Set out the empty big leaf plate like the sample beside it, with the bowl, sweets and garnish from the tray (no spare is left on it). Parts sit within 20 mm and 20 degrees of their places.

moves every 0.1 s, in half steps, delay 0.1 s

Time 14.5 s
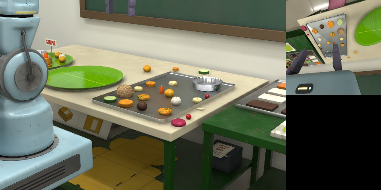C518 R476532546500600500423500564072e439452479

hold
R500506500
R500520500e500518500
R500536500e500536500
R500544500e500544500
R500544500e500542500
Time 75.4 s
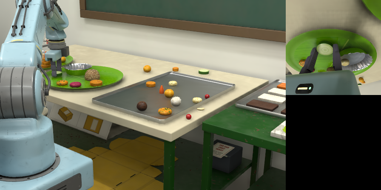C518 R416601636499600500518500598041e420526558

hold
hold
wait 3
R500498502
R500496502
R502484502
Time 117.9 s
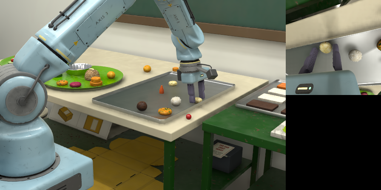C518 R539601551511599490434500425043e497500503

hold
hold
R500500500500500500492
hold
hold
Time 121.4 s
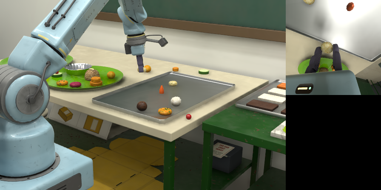C518 R491587599514599500506500400031e478500525

R424494573502466500500
R424496575500464500500
R424496575500466500500
R422496573500466500500
R422496573500466500500
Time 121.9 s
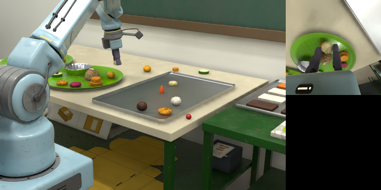C518 R470585619513599505538500408031e469507538

R422496575502466500500
R422498573502466500500
R420500571500466500500
R422504571500466500500
R426512569500468500500
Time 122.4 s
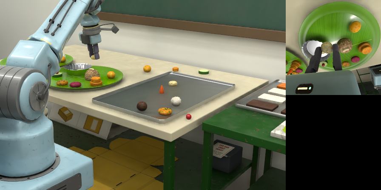C518 R448586638511599510566500425031e454520552

R441532554500476500500
R462552532502484500500
R485554515502492500500
R496546504
R500532500
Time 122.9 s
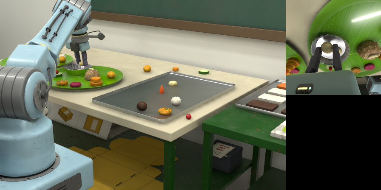C518 R441598645510599511573500432031e446533559

R502516500e510510501
hold
R502502500500500500506
hold
R500500500
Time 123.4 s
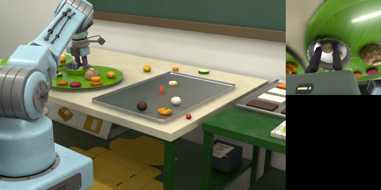C518 R441599645510599511573500432037e448534559

hold
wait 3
R502496498
R502484498
R504470498
R520454501502500500500
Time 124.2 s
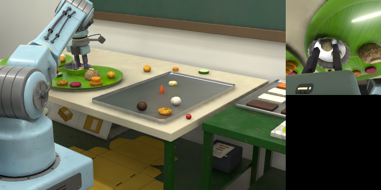C518 R442595644510599511573501432037e448532559

R542446501504500498505
R572458502506500494500
R594480502508500492500
R608492503509500489500
R608494501511500489500
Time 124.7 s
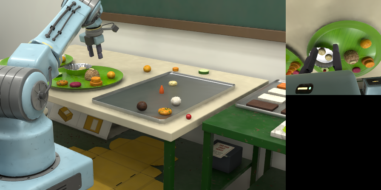C518 R465587645517597519573500432042e456528555

R606496502511498489500
R606498502509498491500
R606500504509500491500
R604502504511500489500
R596506502509498489500
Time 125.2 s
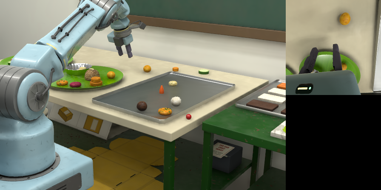C518 R494587646525593528574501433042e468531552

R586510501508500492500
R566514502508500494500
R544516501
R522514501
R508512502
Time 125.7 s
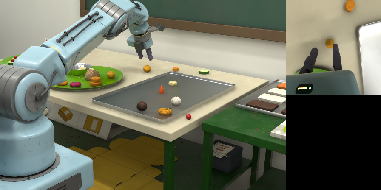C518 R507590647528591532574501433042e473537551

R502506500502500498500
hold
R500498500500500500500
hold
hold
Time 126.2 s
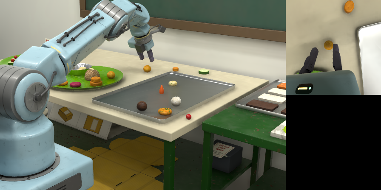C518 R507591647528590532574501433042e474538551

hold
R500516500
R500532502
R500542502
R498540502
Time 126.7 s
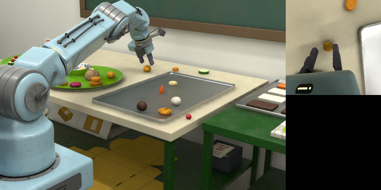C518 R507597647528590532574501433042e474540552

R500530500e510518499
R500518500
R498506502
R492502504
hold
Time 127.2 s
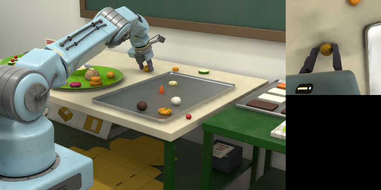C518 R507601648528590532574501433042e475543552

hold
R500500502500500500493
hold
R500500500
hold
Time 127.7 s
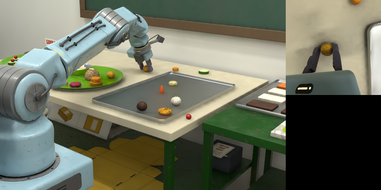C518 R507601648528590532574501433035e474543553

hold
R500500500500500500495
hold
hold
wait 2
R500494500
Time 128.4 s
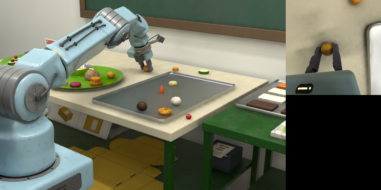C518 R507601648528590532574501433031e475543552

R500486500
R500476500
R500470500
R500472500
R500478500
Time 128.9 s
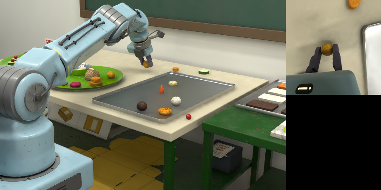C518 R507595648528590532574501433031e474541552

R500488500
hold
hold
R488492499
R472484498
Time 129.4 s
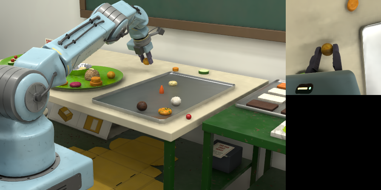C518 R505592648528590532574501433031e473539552

R447484493500502500500
R423490491
R407494488500504500500
R401498486
R399502486500504500500
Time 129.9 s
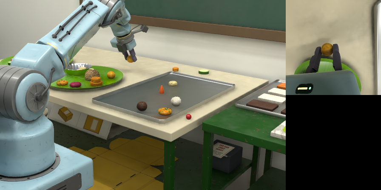C518 R485590645529590532573501431031e467524549

R401508488
R411516489500502500500
R429524490500502500500
R453532493
R478536497
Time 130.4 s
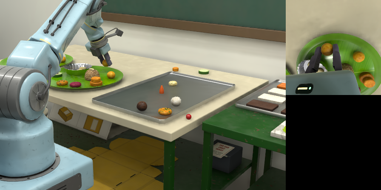C518 R463597642530590531571501430031e458519550

R494528500e504516506
R500514500
R502506500
R500502500500500500506
hold
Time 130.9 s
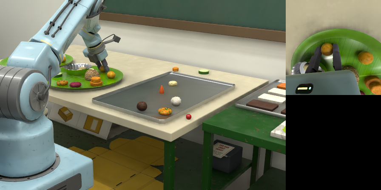C518 R463600642530590531571501429035e458521551

hold
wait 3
R500500498
R502496498
R502486498
R504472500
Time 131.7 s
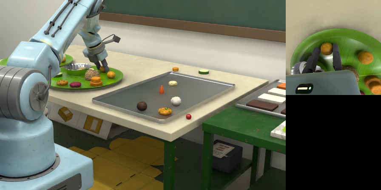C518 R463598641530590531571501430037e458520551

R516454503
R536446506504500498500
R567460508506498494500
R593480512509496491500
R605496514509496489500
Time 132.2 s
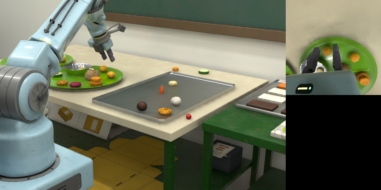C518 R474588643533588535572501430037e463518548

R603500514509496489500
R601502516509496491500
R603502516511496491500
R601504514511496489500
R601504514511496489500
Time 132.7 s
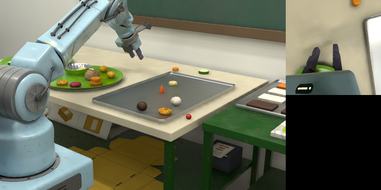C518 R502588647539581544574501433037e474526547

R601506516511494489500
R599508514511496491500
R589510515509496491500
R581512513509496491500
R559516508508498494500
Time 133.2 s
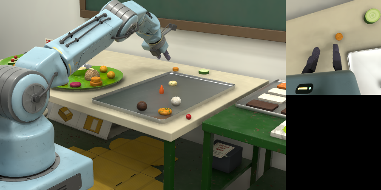C518 R531591652544572554577501436037e482543548

R540518506504498496500
R520514505502498498500
R506512502
hold
R500502500
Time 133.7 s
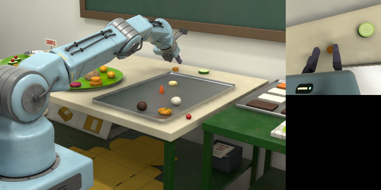C518 R537594653544570556578501437037e483551549

hold
R500500500
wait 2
R500512500
R500524500
R500528500
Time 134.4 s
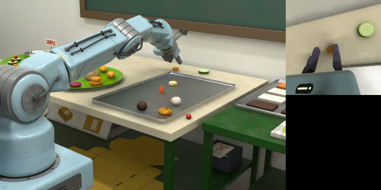C518 R537596653544570556578501437037e483552549

R500524500
R500520500
R498512500
R496504502
R496500504
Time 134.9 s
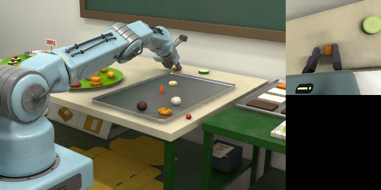C518 R536601653544570556578501437037e483554550

R496500504
hold
hold
R500500500500500500491
hold
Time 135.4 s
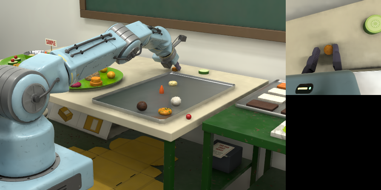C518 R536601653544570556578501437035e483555550

hold
hold
R500500500500500500496
hold
hold
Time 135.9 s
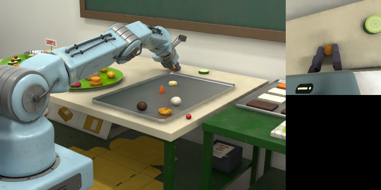C518 R536601653544570556578501437025e483555550

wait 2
R500494500
R500486500
R500476500
R500470500
R500470500
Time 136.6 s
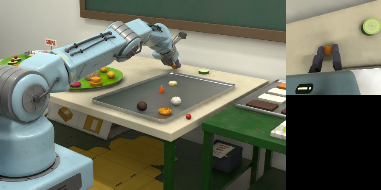C518 R536597653544570556578501437025e482552550

R500478500
R500488500
hold
hold
hold
R490492493
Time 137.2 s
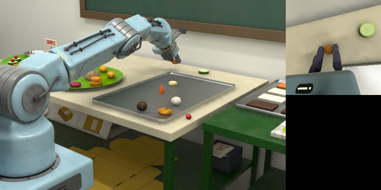C518 R536594653544570556578501437025e482551550

R477484485e517438475
R464480474e514420469
R456490469500502500500e502414470
R450490463
R439490458
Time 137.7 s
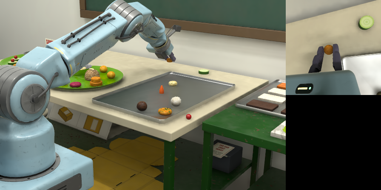C518 R527590648545569556577500437025e483529542

R427494450
R419494445500502502500
R414496441e449420477
R414496441e449430477
R414496441498504500500e451438479
